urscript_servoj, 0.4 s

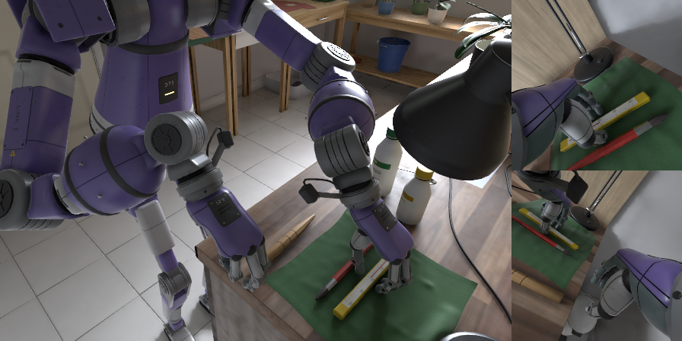R joints 43 36 -27 122 23 -93 40, 476 -181 241, 0 0 -100, 100 -3 0, 35, tips 15 22 124, 24 72 126, 6 71 125, -10 40 66. L joints 83 12 -77 69 33 -68 61, 616 -9 189, 0 0 -100, -100 2 0, 29, tips 15 -25 124, 24 -69 125, 6 -69 125, -10 -41 64. Torso joints 489. Base. Camera 730 -407 675, -56 58 -59, 71 70 0
servoj([0.7547, 0.6216, -0.4773, 2.1275, 0.4070, -1.6226, 0.6936]) # right
rq_move(163) # right
set_thumb([0.015, 0.022, 0.124]) # right
set_index([0.024, 0.072, 0.126]) # right
set_middle([0.006, 0.071, 0.125]) # right
set_ring([-0.010, 0.040, 0.066]) # right
servoj([1.4522, 0.2027, -1.3468, 1.2060, 0.5734, -1.1849, 1.0658]) # left
rq_move(179) # left
set_thumb([0.015, -0.025, 0.124]) # left
set_index([0.024, -0.069, 0.125]) # left
set_middle([0.006, -0.069, 0.125]) # left
set_ring([-0.010, -0.041, 0.064]) # left
set_torso([0.489])
set_base([0.000, 0.000, 0.0000])

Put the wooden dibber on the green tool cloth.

rq_move(164) # right
set_thumb([0.015, 0.023, 0.124]) # right
servoj([1.4572, 0.2051, -1.3431, 1.2141, 0.5775, -1.1941, 1.0641]) # left
rq_move(178) # left
set_ring([-0.010, -0.041, 0.065]) # left
set_base([0.000, 0.000, -0.0003])
